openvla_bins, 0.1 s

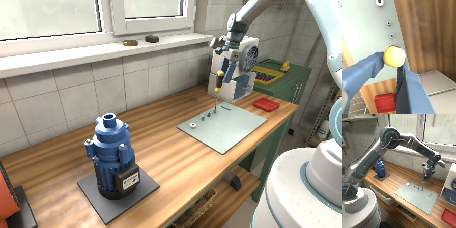R 251 -174 1000, -16 86 49, -21 -51 84, 29. Base. Camera 539, 3 -86 -50

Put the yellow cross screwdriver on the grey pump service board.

128 127 128 128 128 128 0 128 128 128
